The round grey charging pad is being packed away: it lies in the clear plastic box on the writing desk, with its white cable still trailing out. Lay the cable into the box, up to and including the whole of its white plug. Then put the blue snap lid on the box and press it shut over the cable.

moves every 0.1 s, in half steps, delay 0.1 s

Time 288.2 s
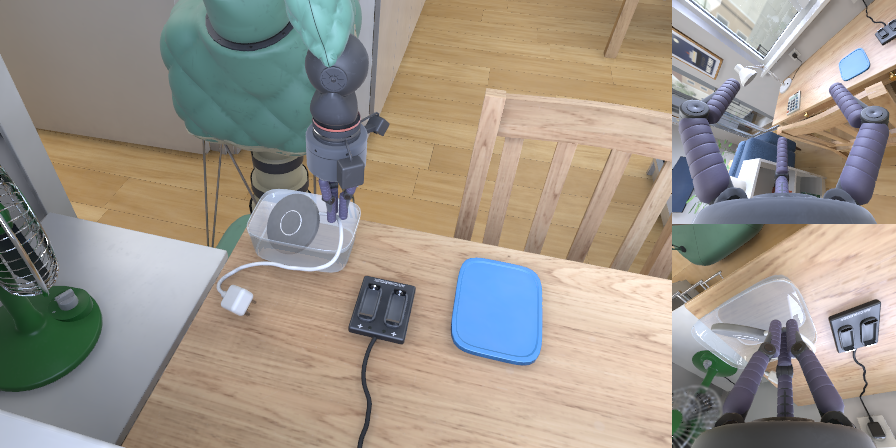C545 R498641395500600500599500484008e469498406 L590570476502507400407538501102e543497566

R498552500
R496552503
R496550503500502500512
R496536503
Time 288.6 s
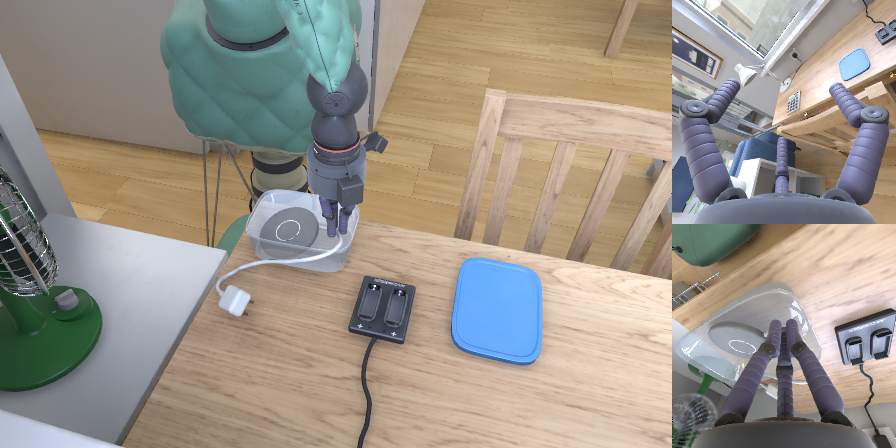C545 R498650395500600501599500484008e471505404 L590570476502507400407538501102e543497566

hold
R498506500498500498500
hold
hold
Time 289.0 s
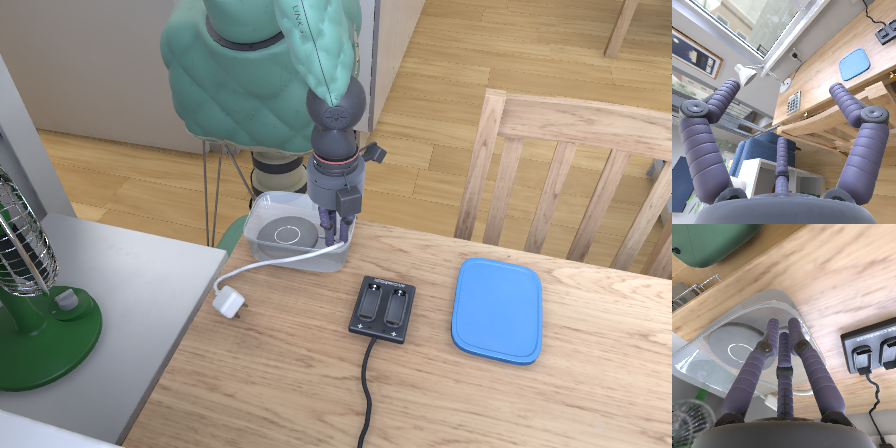C545 R497654395500600500599500483020e471510404 L590570476502507400407538501102e543497566

R498498502500500500500
hold
hold
hold
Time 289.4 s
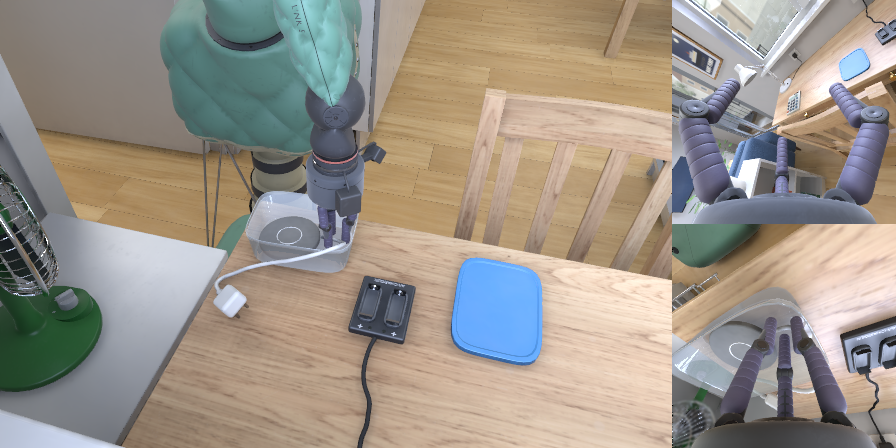C545 R497654395500600500599500483020e471510404 L590570476502507400407538501102e543497566

R498454500
R496414499
R483382487499510496500
R467380477500518490540e450394517
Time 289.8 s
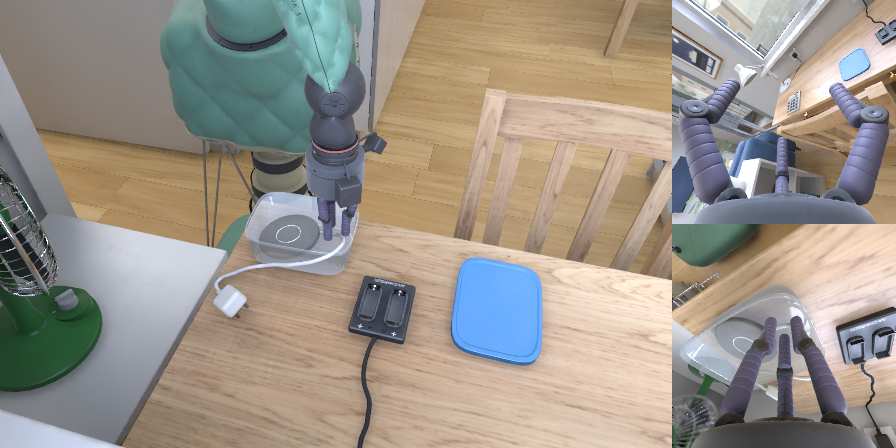C545 R497644394500600500598500482020e469501406 L590570476502507400407538501102e543497566

R454406470502528487540
R449436464503530485540
R449462464505532485540
R451474464507532484537
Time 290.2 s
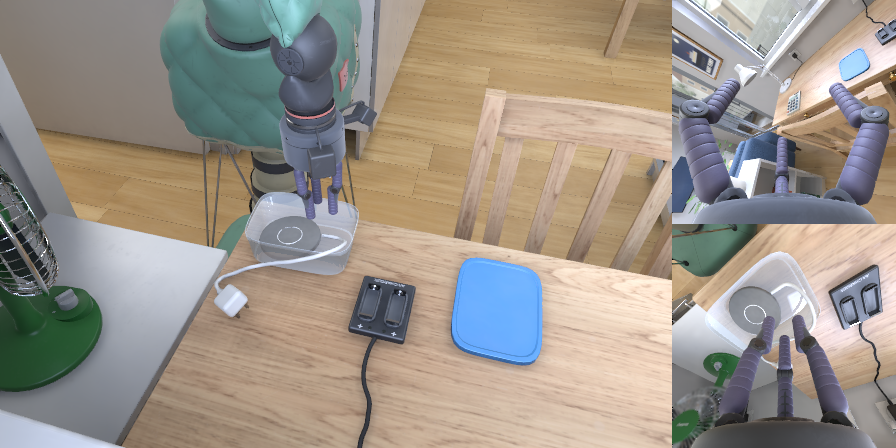C545 R491633390507600500595493470032e462491407 L590570477502507400407538501102e543497566

R454482468506530487500
R456490469506528487500
R458494471504524489500
R461496473504524489500
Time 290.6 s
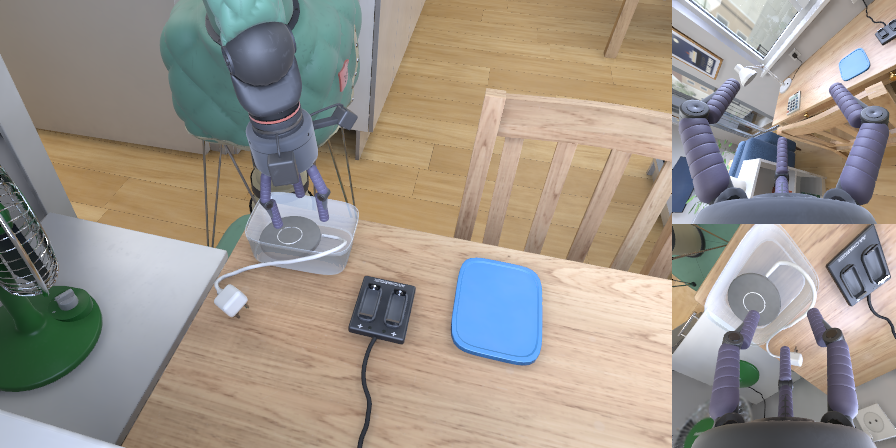C545 R483630384515599502587488453062e456487403 L590570476502507400407538501102e543497566

R461496473504524489500
R458496471504526487500
R442498458507538481500e464516504
R422500441510552474500
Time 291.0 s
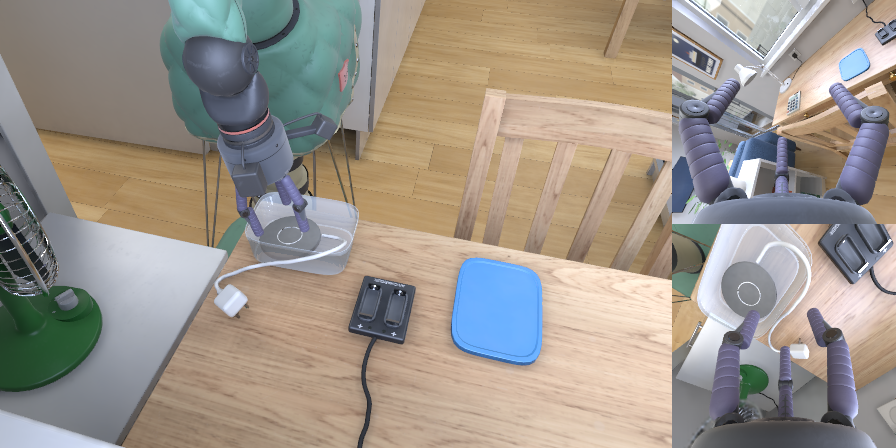C545 R477630379522597502579484441062e452488402 L590570476502507400407538501102e543497566

R406508428513562471500
R396518421517564471500
R396532421519562472500
R401538426522556474500
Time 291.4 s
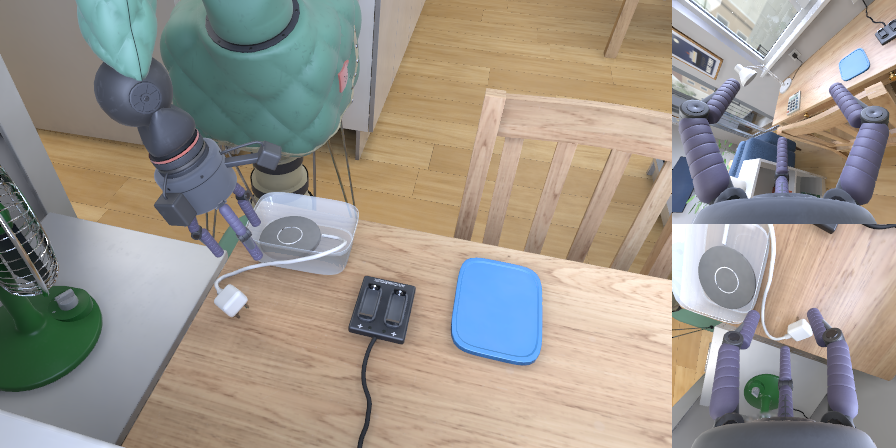C545 R464632369536593501555479419062e445492400 L590570477502507400407538501102e542497566

R428530448515542481500
R456516471
hold
R496498501500502500500
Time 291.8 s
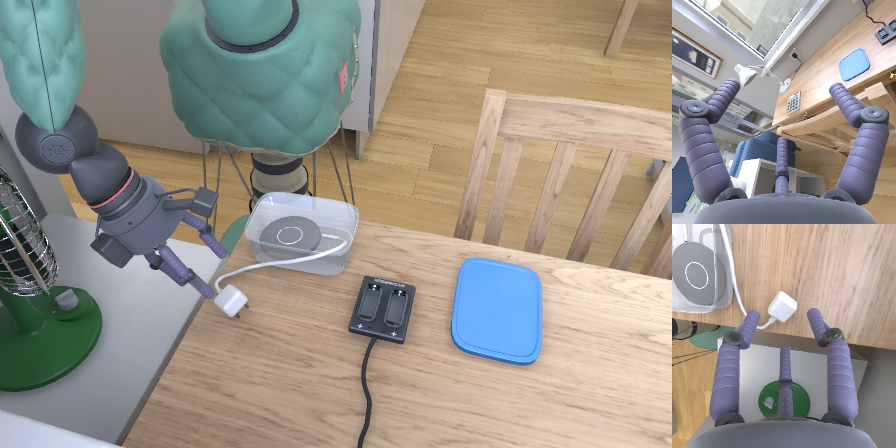C545 R453637361546589500534482408062e436502393 L590570476502507400407538501102e542497566

hold
R498498502
hold
R500498502498498500497
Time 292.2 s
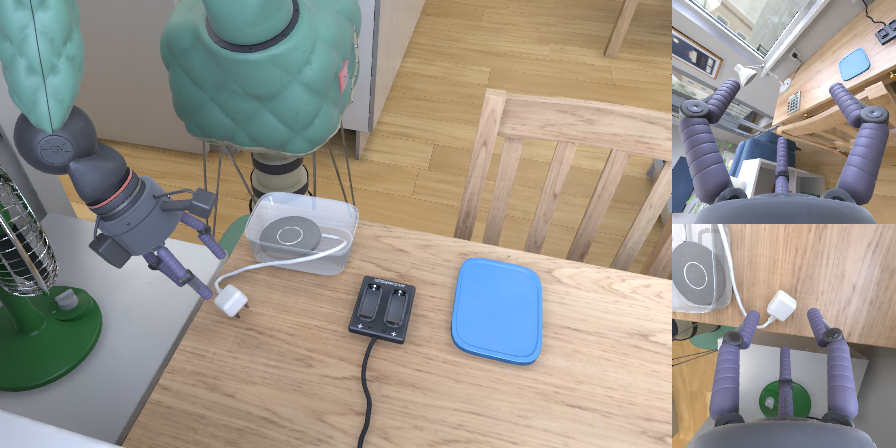C545 R453637361545589500534482408062e436502393 L590570476502507400407538501102e542497566

R509510503487482498500
R517526503475466496500
R521538504466452494500
R523544504462448495500
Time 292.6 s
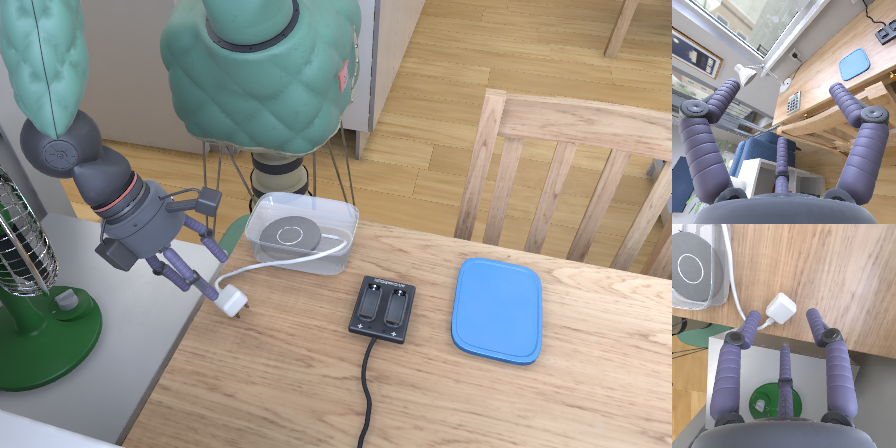C545 R455641361547588497546473415059e436505391 L590570476502507400407538501102e542497566

R525544504471460497500
R527544503482476499500
R527544501492490499500
R525542502498496498460
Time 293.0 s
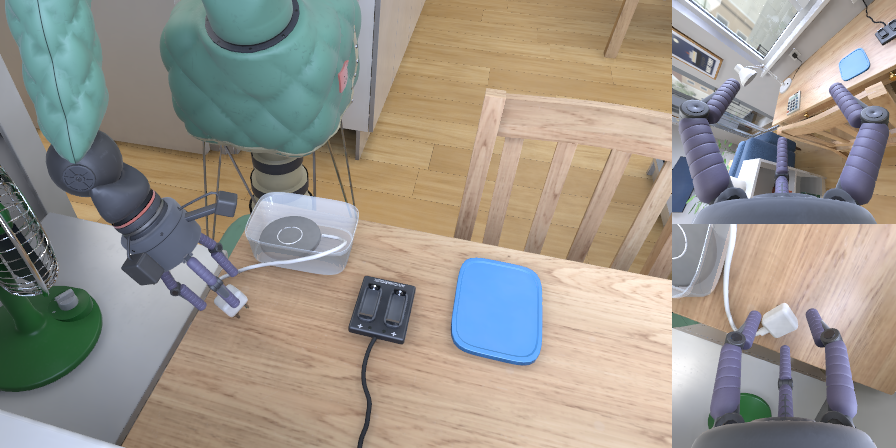C545 R459648361549587495559463429059e436511388 L590570476502507400407538501102e542497566

R518532501500498500460
R511516502500500500460
hold
R498498502500500500460
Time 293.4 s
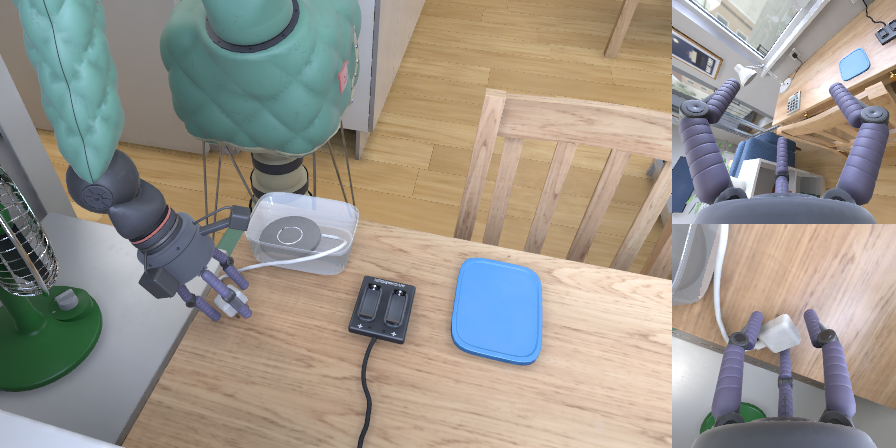C545 R461653361549587495560463429043e437515386 L590570476502507400407538501102e542497566

R498496502500500500460
R498496502500500500460
R498496502500500500460
hold
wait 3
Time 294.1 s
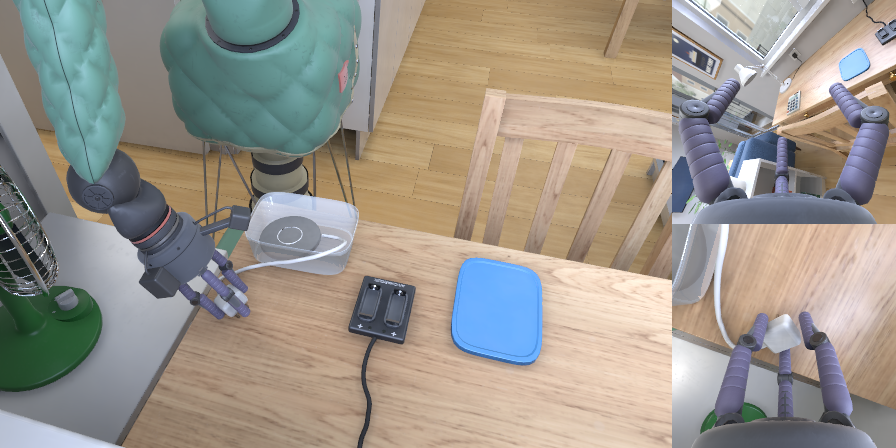C545 R461652361549587496560463429041e437515386 L590570476502507400407538501102e542497566

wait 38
R500494502
R505478503
R509458506
R512442508
R514438510
R510452508500500498500
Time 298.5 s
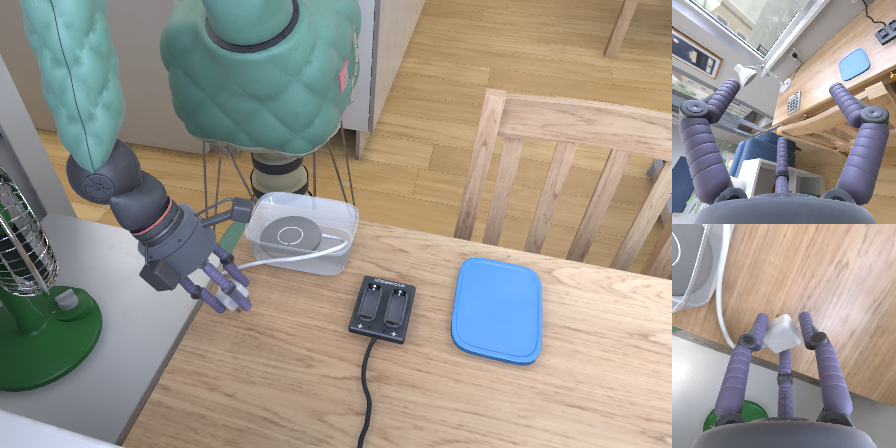C545 R463647362549587495560463429041e438509389 L590570476502507400407538501102e542497566

hold
hold
hold
hold
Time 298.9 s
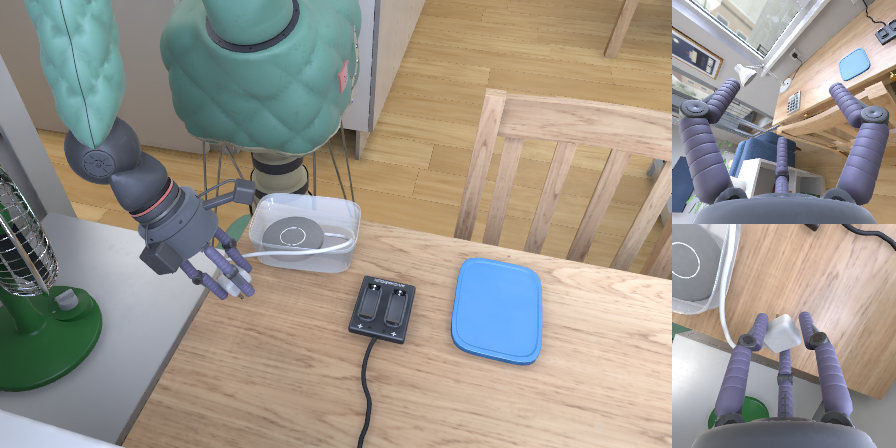C545 R464643362549587495560462429041e439506391 L590570476502507400407538501102e542497566

hold
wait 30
R502490502498496502500
R514462489490474512500
R529432479482448522500
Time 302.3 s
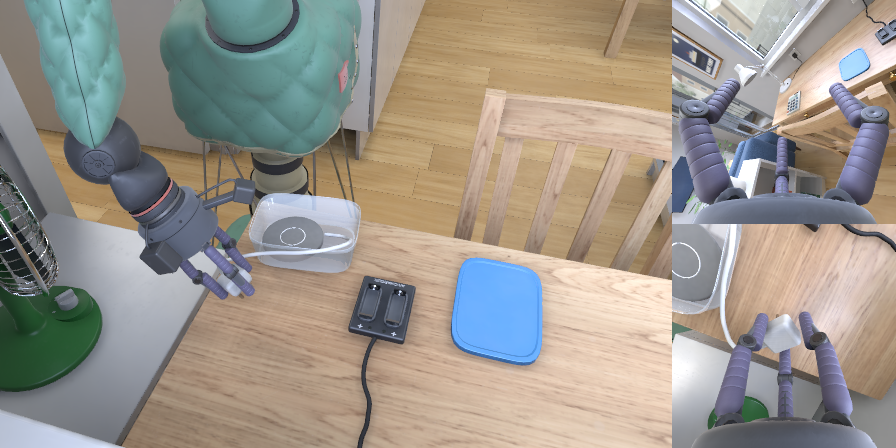C545 R464642362548588496562462431041e440505391 L590570476502507400407538501102e542497566

R539416477476424525500
R540422487478412522500
R537436502480406516500
R533450512482404511500
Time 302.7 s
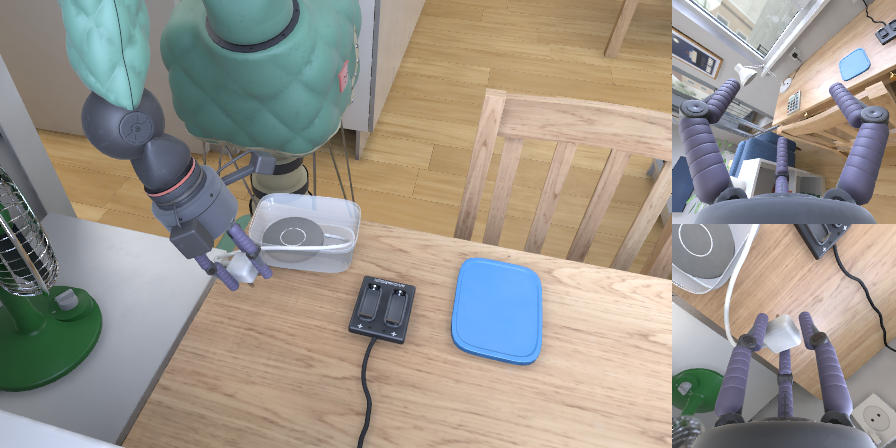C545 R470631359538592502586465464041e445497396 L590570476502507400407538501102e542497566

R530456519483402507500
R531460523483402505500
R531460523482402501500
R531462523484402499500
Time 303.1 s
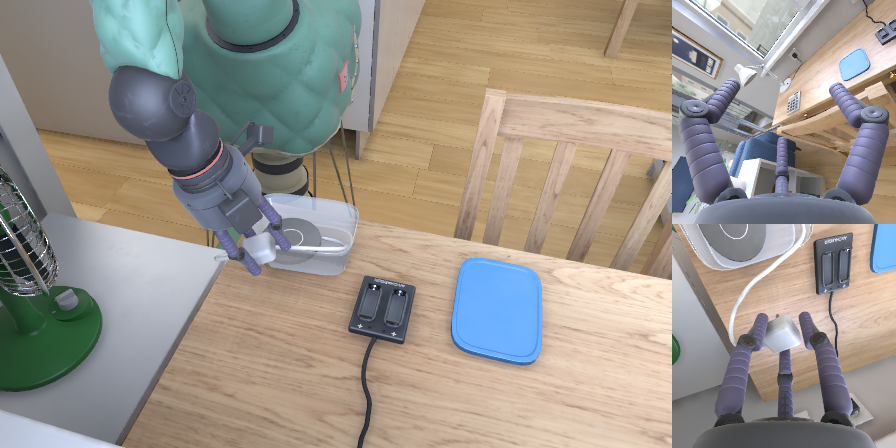C545 R475625362531595511593468516041e449492399 L590570476502507400407538501102e542497566

R527468524486402499500
R520478521490402500500
R511490516494402501500
R504502513499400504500
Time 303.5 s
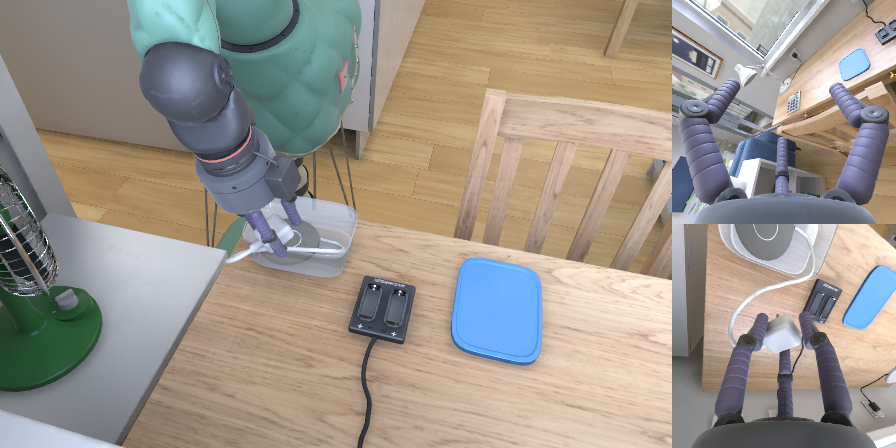C545 R479620365523596518571471564041e452490402 L590570476502507400407538501102e542497566

R500510512501400506500
R498516513501400506500
R499516514499400506500
R497516517499400506500
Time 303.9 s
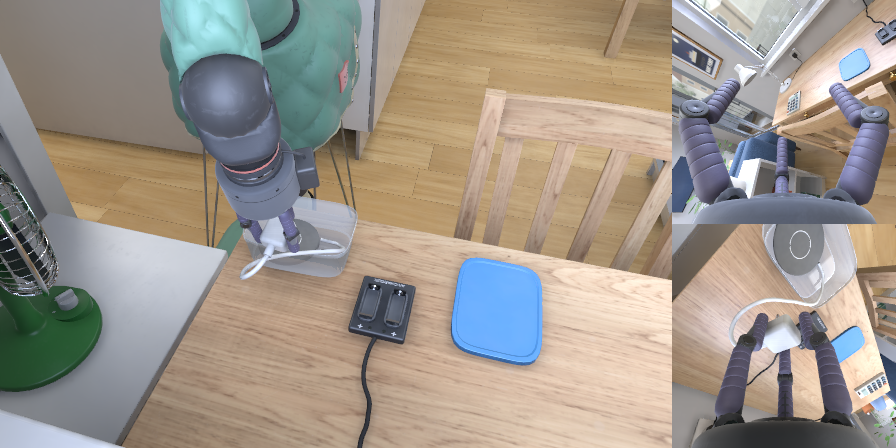C545 R480623367506596528522472593041e457493398 L590570476502507400407538501102e542497566

R497516515497402507500
R497516515497402507500
R499516516497402507500
R499514516497406507500
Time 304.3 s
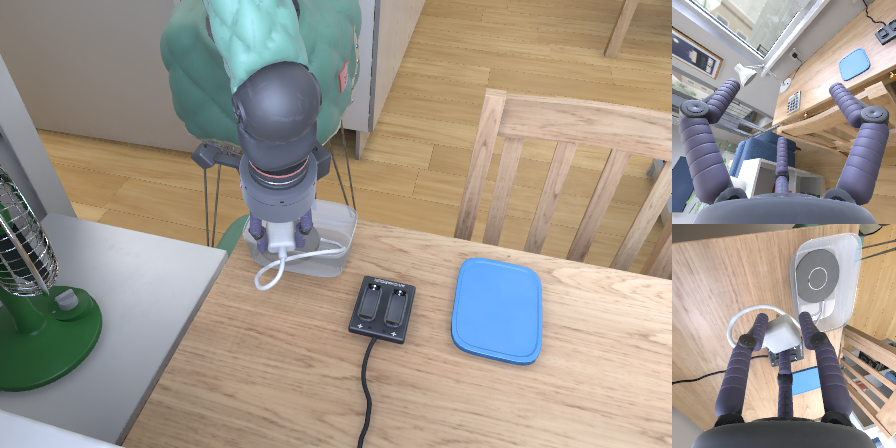C545 R479626369490596526478473594041e460494396 L590570476502507400407538501102e542497566

R498508513497430505500
R499504508
R499498504
hold
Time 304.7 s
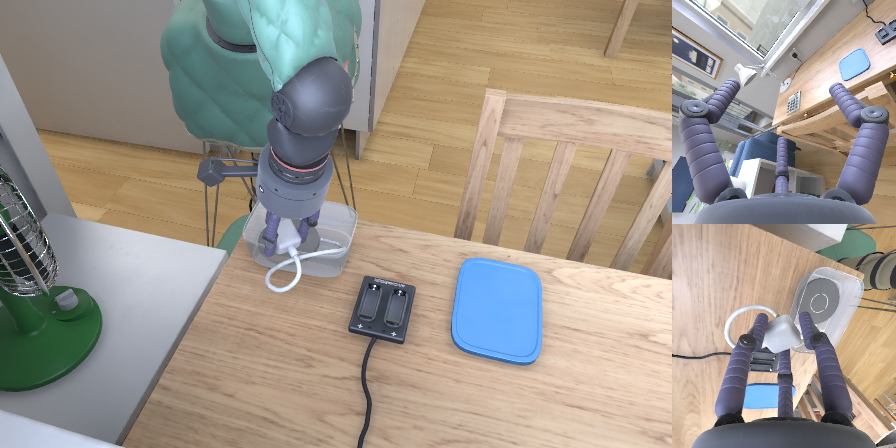C545 R479628370479596518446473580041e464495397 L590570476502507400407538501102e542497566

hold
hold
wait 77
R474508501494470499500
R447520501485440497500
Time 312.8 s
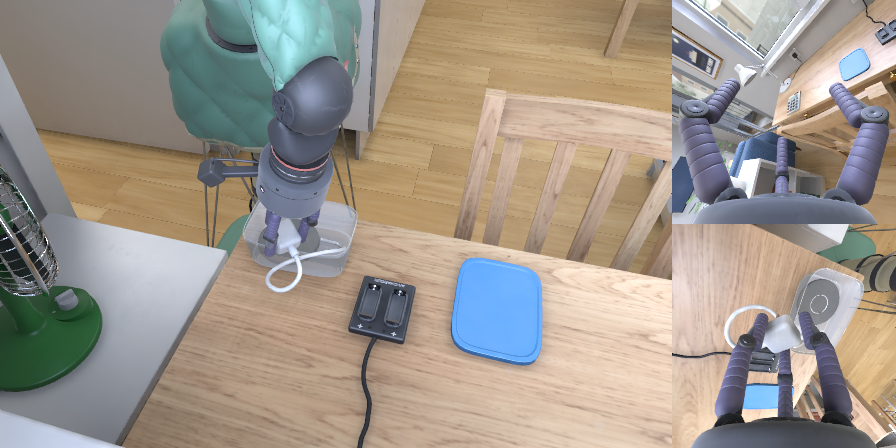C545 R479628370479596517444474578041e464495397 L590570476502507400407538501102e542497566

R429530503479416496500
R428530505477412496500
R444520514481442493500
R464508525486482488500
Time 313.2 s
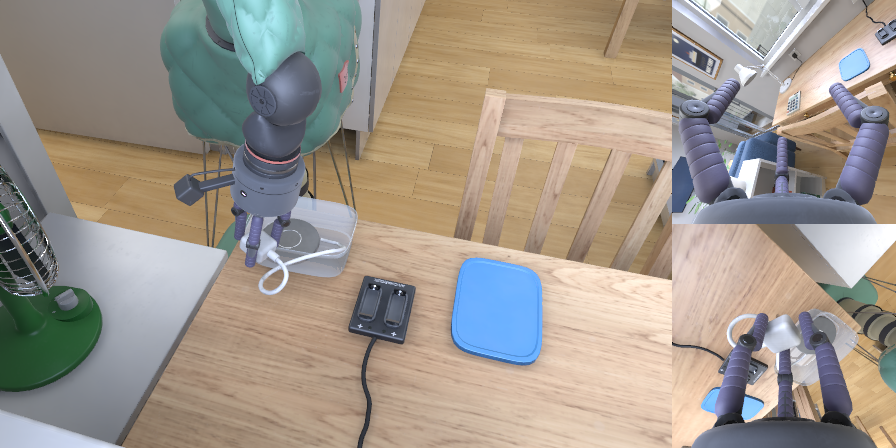C545 R469633370478597500418481553041e461494399 L590570476502507400407538501102e542497566

R482494534491530483500
R495484541496564480500
R504476546498586478500
R509474549498596476500
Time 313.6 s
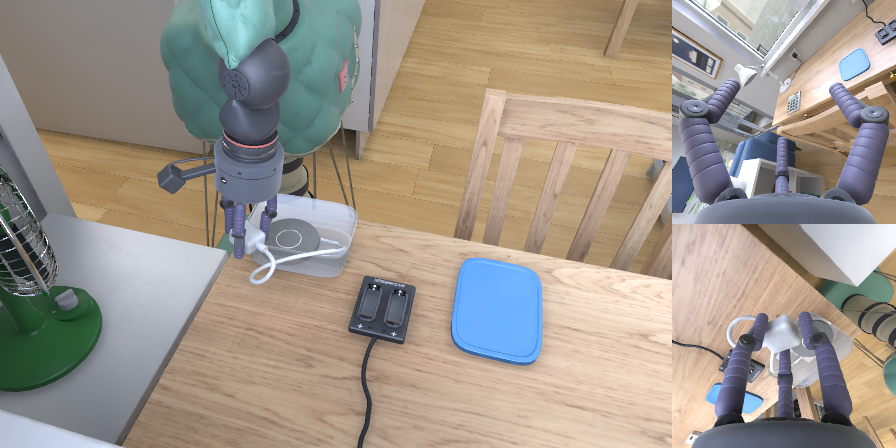C545 R466632375486599497425491565041e457491403 L590570476502507400407538501102e542497566

R510474553496598476500
R512474553493598475500
R512474555490598477500
R512474555486596478500
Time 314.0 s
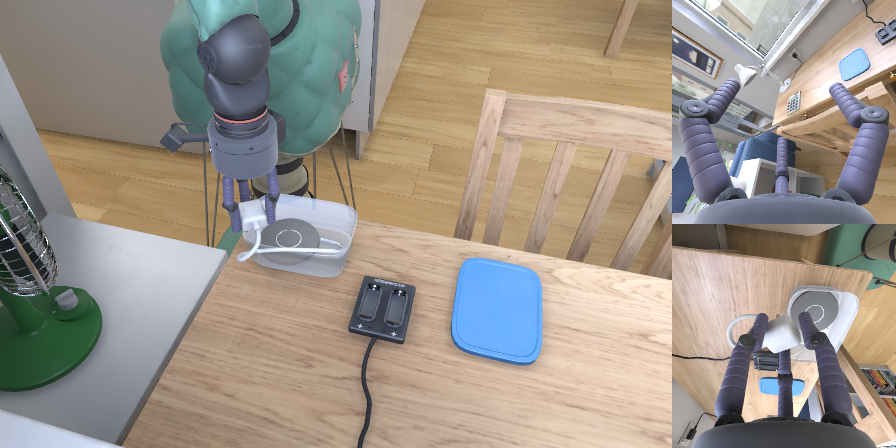C545 R468628384499600498474502597041e453486412 L590570476502507400407538501102e542497566

R514476554485592482500e487482588
R515478550483588485500e488492602
R520488545486584488500e490512605
R529504537487580494500e492532601
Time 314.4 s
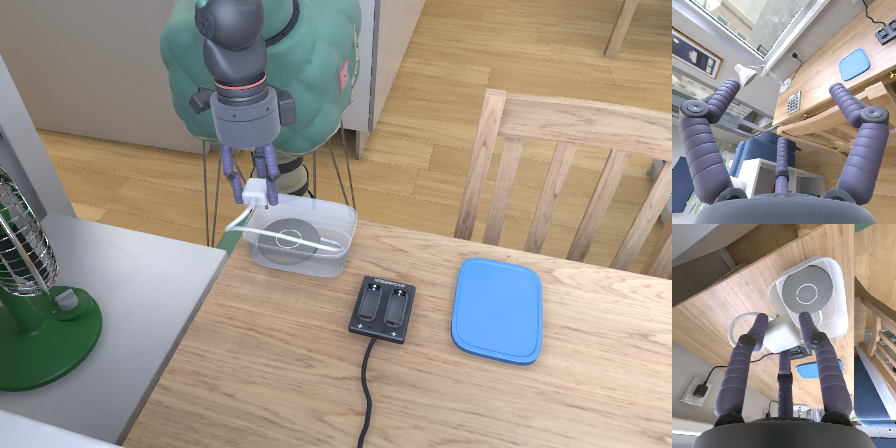C545 R471625392504599488523511597041e451484427 L590570476502507400407538501102e543497566

R536518532489576498500
R547538524491578504500
R558554518493580507500
R555556514495572507500
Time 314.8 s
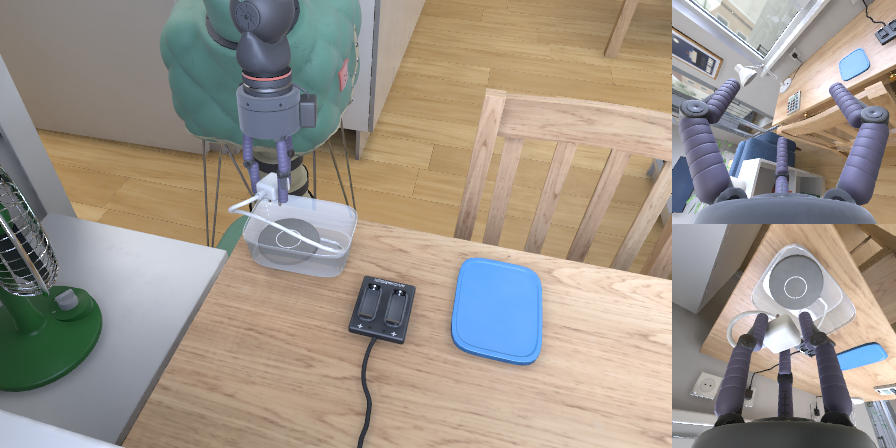C545 R477629395499598483557515581041e450490437 L590570477502507400407538501102e543497566

R539540511497548505500
R519518507
hold
hold
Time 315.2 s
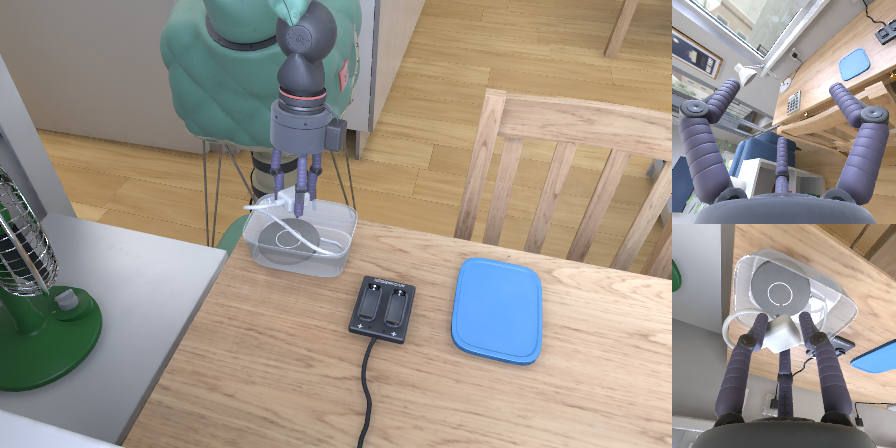C545 R483636397491598482575519563041e453502439 L590570476502507400407538501102e543497566

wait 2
R498498500
hold
R498500498
hold
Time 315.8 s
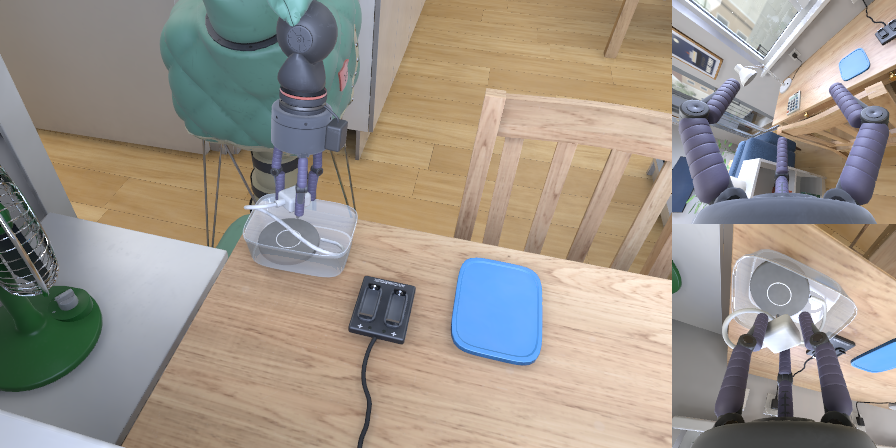C545 R483636397491598482575518563041e453502438 L590570477502507400407538501102e543497566

R498498498
hold
hold
hold
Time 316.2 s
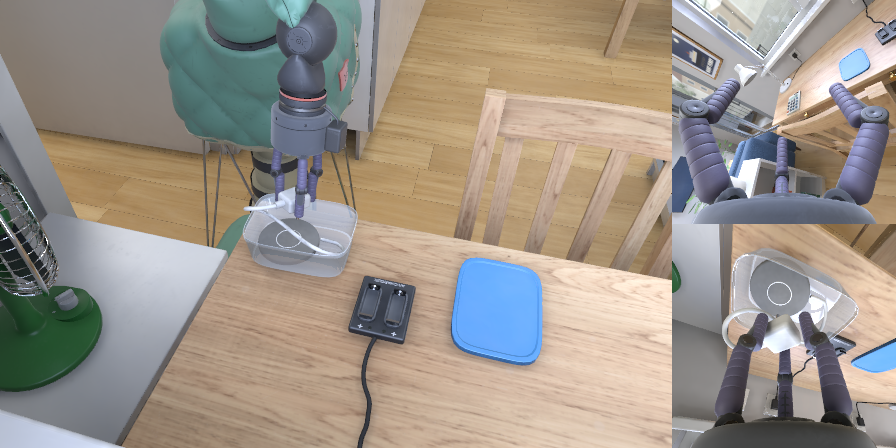C545 R483636396491598482575518563041e453502438 L590570477502507400407538501102e543497566

hold
hold
hold
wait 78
R506510501505522505500e524508461
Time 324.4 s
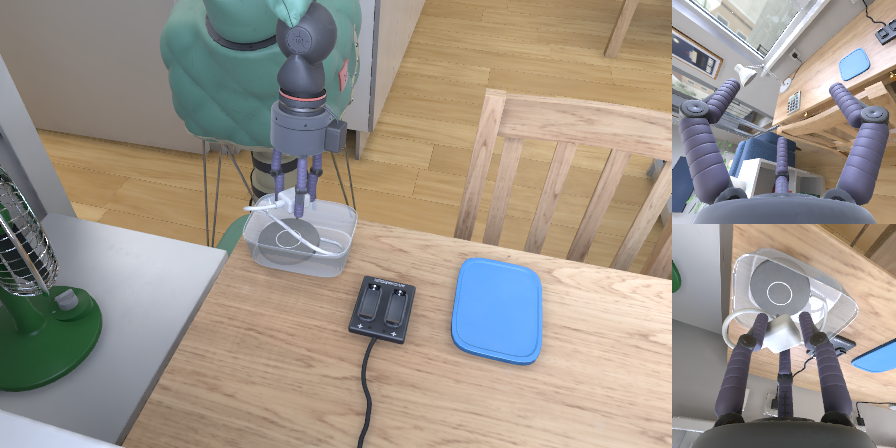C545 R483636396491598482575518563041e453502438 L590570477502507400407538501102e543497566

R514522501510546512500e543520435
R525532502515564516500e561528412
R531534503517568513500e564534413
R538536505518558501500
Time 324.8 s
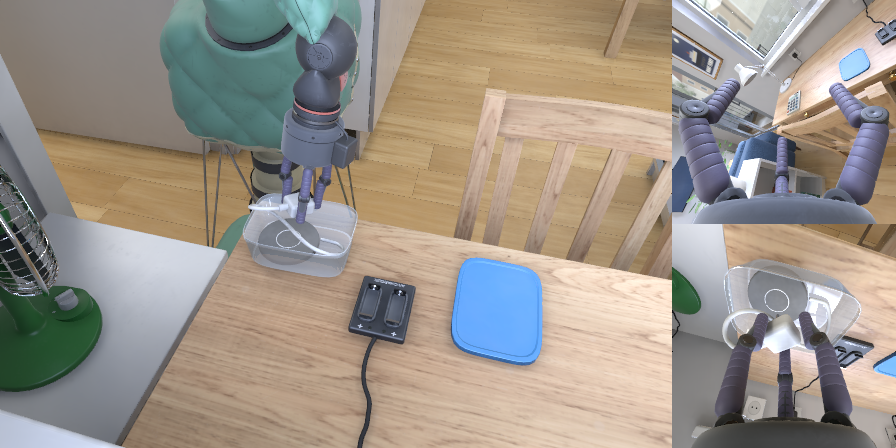C545 R486640397481598493589520541041e460505427 L590570476502507400407538501102e543497566

R541534505516544489500
R531524505511528484500
hold
hold
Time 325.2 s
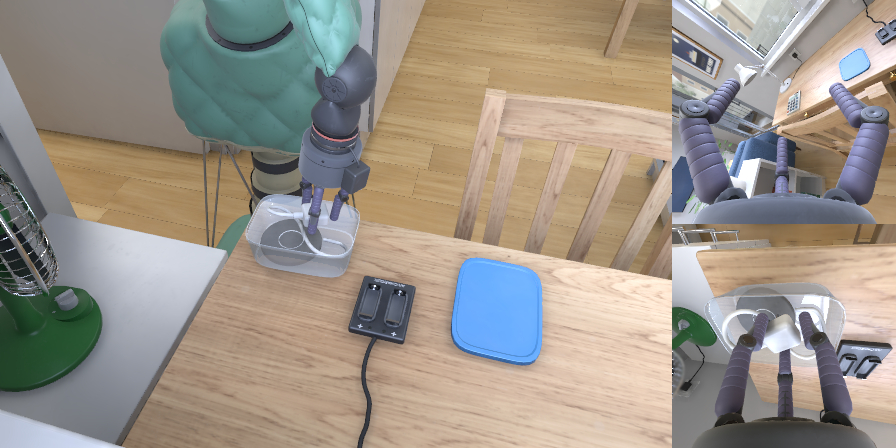C545 R491645397485599503596514525041e465508421 L590570476502507400407538501102e542497566

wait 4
R500496502
hold
hold
R498496502
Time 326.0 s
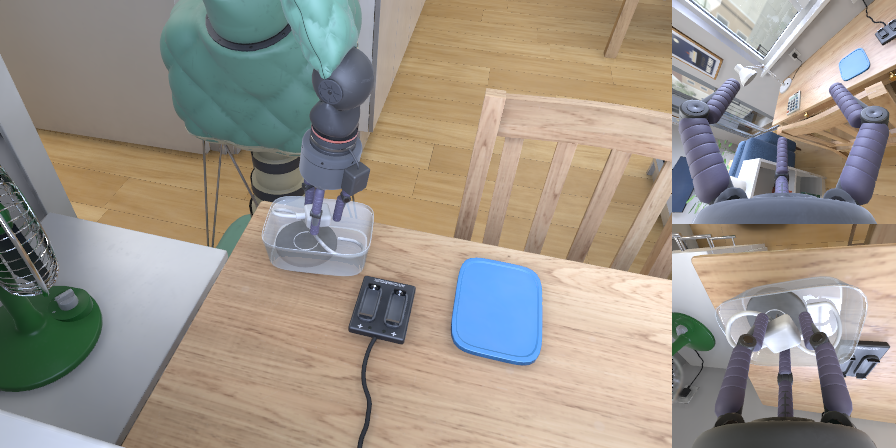C545 R492645397487599504596512523041e465508420 L590570476502507400407538501102e543497566

hold
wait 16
R500506498498510490500
R501516496494520481500
R499524496493526475500
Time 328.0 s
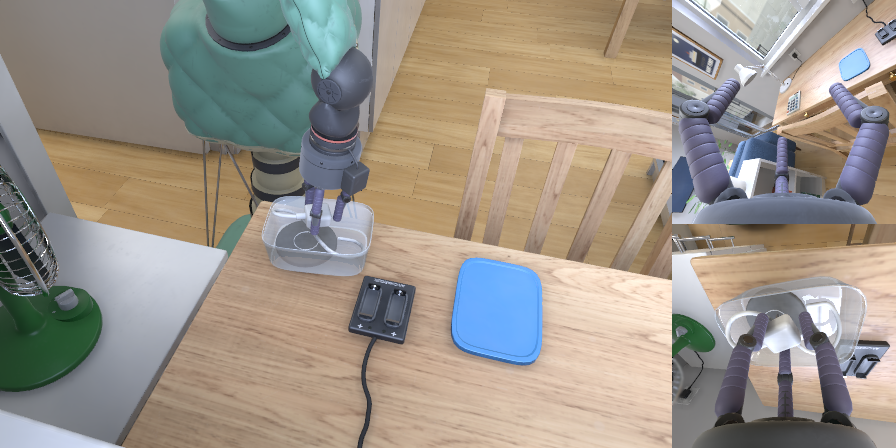C545 R492645397489599504597510521041e464508420 L590570476502507400407538501102e543497566

R497524496491524475500
R498518498493516483500
hold
hold
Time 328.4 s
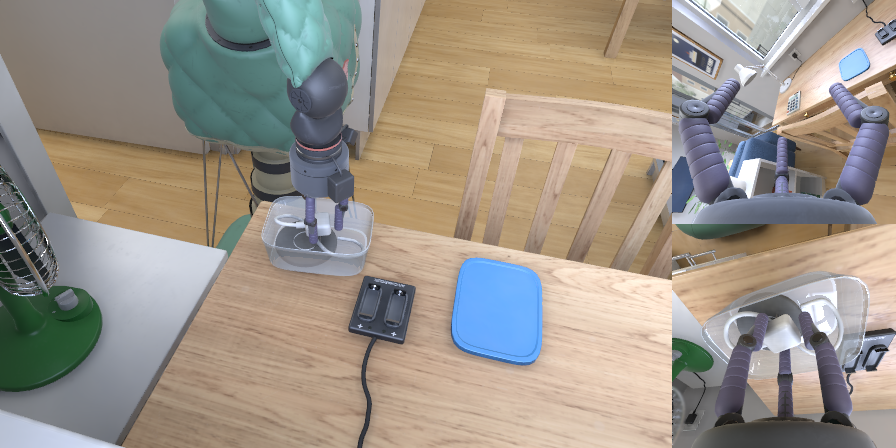C545 R492649396501600500600499509041e462510421 L590570477502507400407538501102e543497566

hold
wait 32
R496500503
R489502496
R482502489
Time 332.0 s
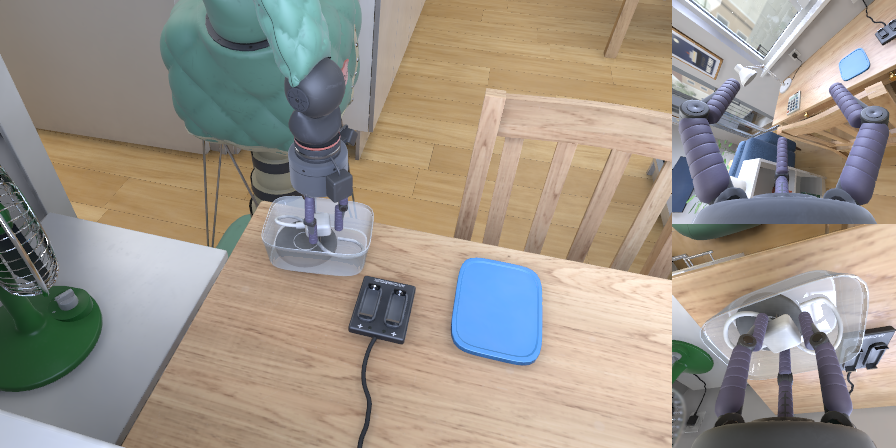C545 R492649396502600500600498508041e462510421 L590570477502507400407538501102e543497566

R476502482
R472502479
R471502477
R474502478
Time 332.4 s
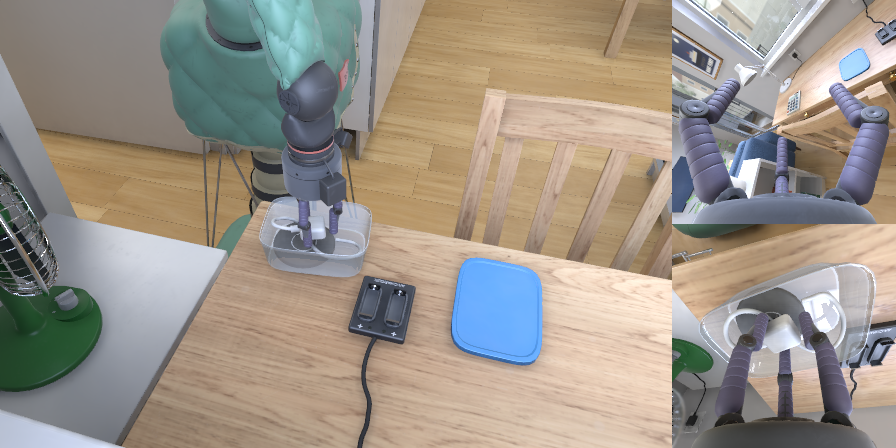C545 R489649394502600500600498508041e461509419 L590570477502507400407538501102e543497566

R481502483500500500500
hold
hold
R494502499
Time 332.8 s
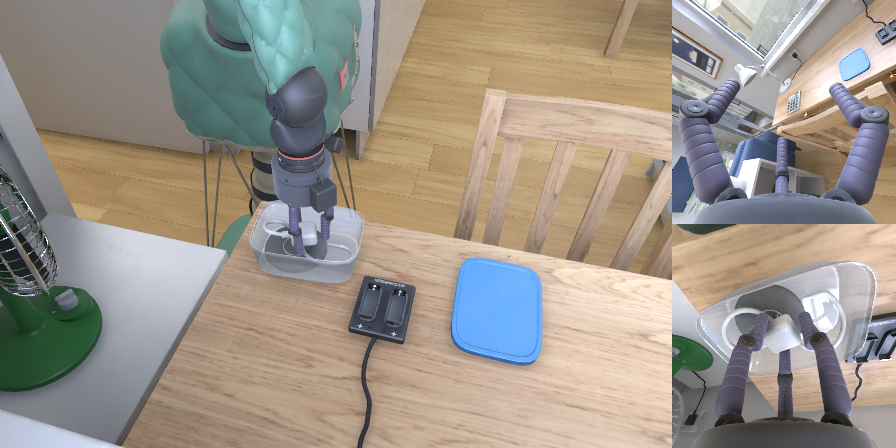C545 R486649391502600500600498508041e460509417 L590570477502507400407538501102e543497566

hold
hold
hold
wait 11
R489502484
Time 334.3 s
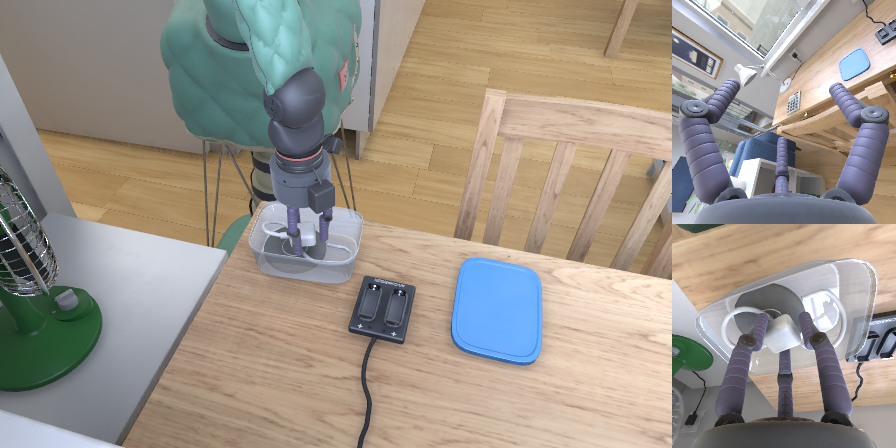C545 R486649391502600500600498508041e460509417 L590570477502507400407538501102e543497566

R481502463
R474502446
R471502438
R468502437
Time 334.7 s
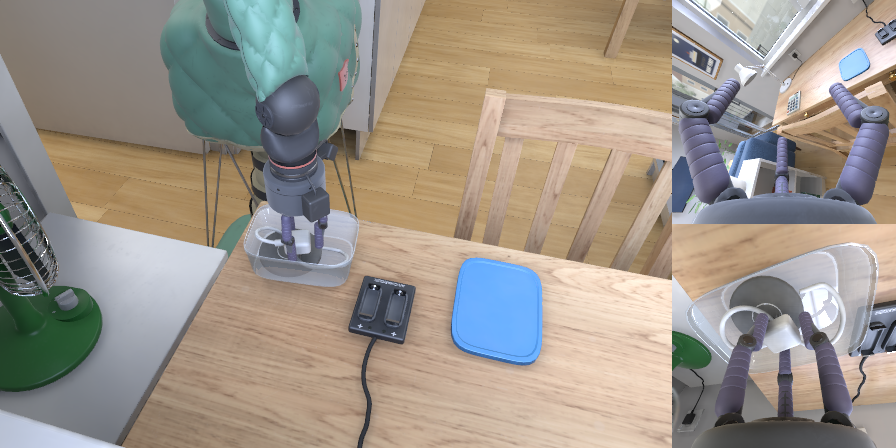C545 R484649386502600500600498508041e460509414 L590570477502507400407538501102e543497566

R468502437
R468502437
R468502437
R470502436
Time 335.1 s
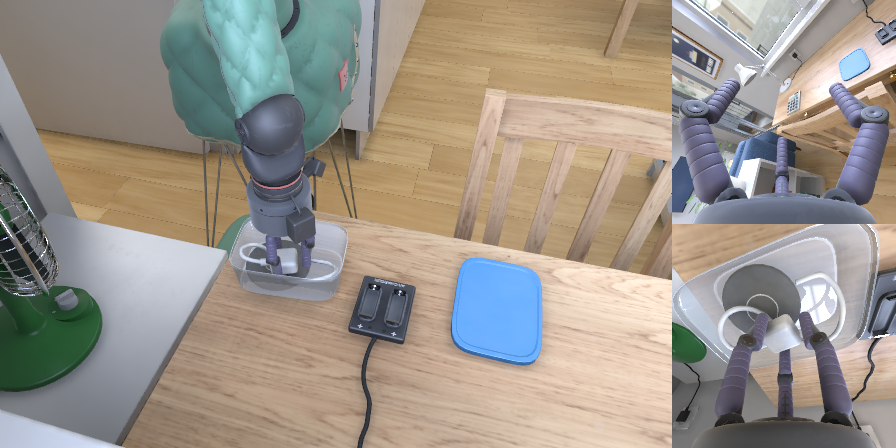C545 R479649376502600500600498508041e459509409 L590570477502507400407538501102e543497566

R471502440
R478502455
hold
hold
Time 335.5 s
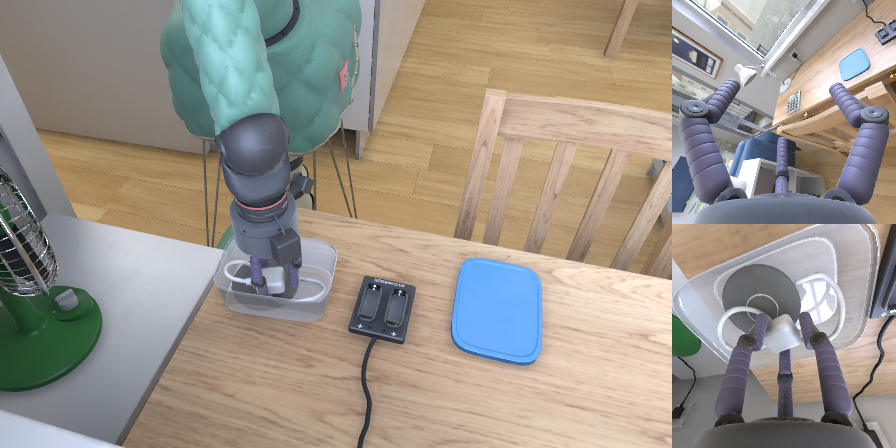C545 R475649367502600500600498508041e458511404 L590570477502507400407538501102e543497566

hold
R498502498
hold
hold
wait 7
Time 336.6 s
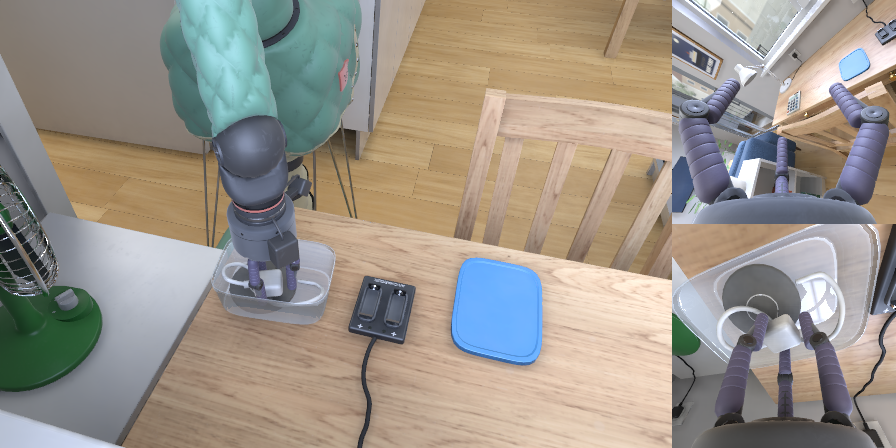C545 R475649367502600500600498508041e458511403 L590570477502507400407538501102e543497566

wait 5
R500500502
R501498506500500500510
R501498506500500500508
R501498506
hold
hold
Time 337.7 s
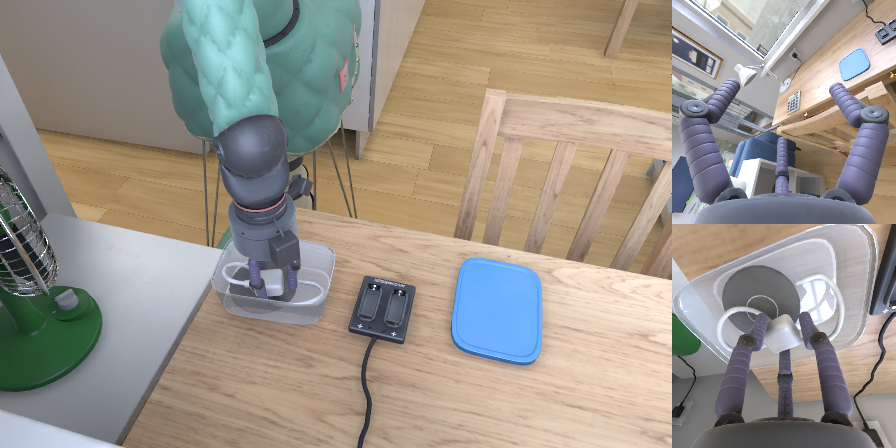C545 R475649367502600500600498508042e458511404 L590570476502507400407538501102e543497566

hold
R500494502
R500482502
R498466502
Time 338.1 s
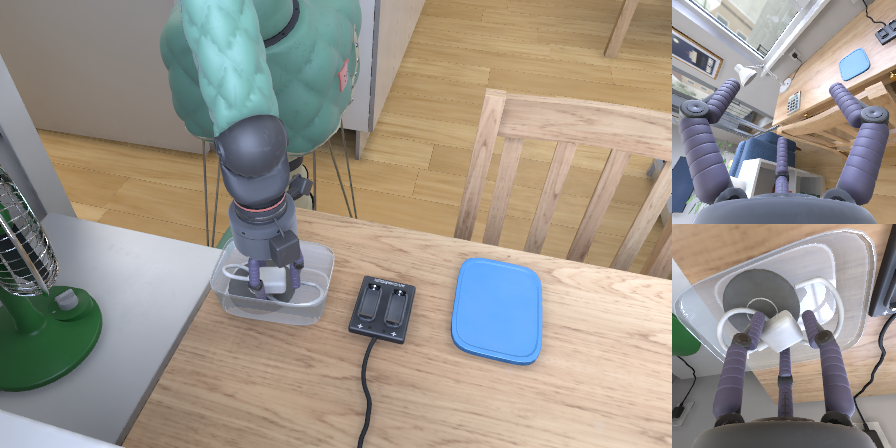C545 R475649367502600500600498508049e458510404 L590570476502507400407538501102e543497566

R498454500
R498446500
R500442502
R500434502
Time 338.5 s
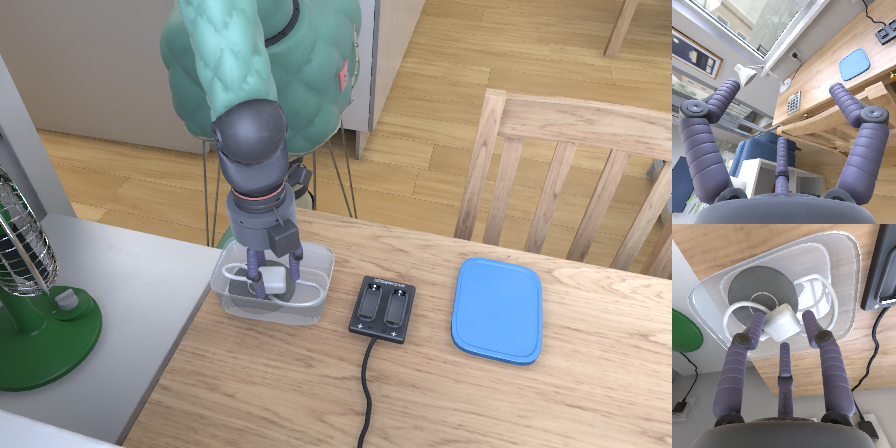C545 R475644367502600500600498508049e457507406 L590570476502507400407538501102e543497566

R498422502
R498414502
R498432502
R498458502
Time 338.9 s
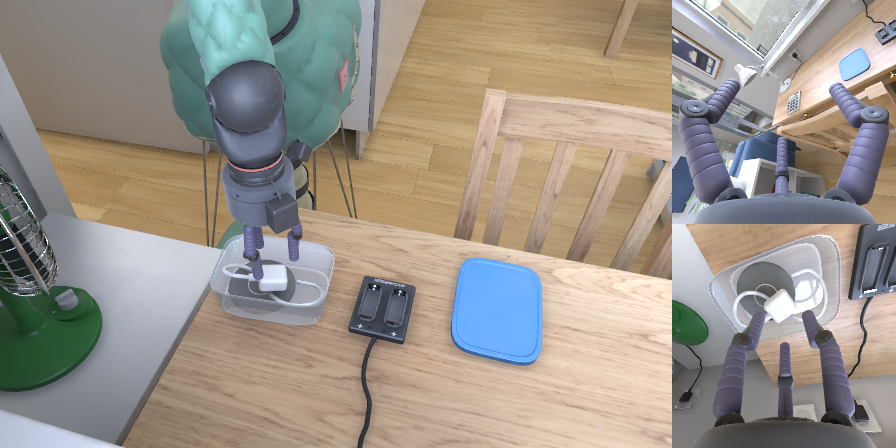C545 R475633367502600500600498508049e456499412 L590570476502507400407538501102e543497566

hold
hold
hold
hold
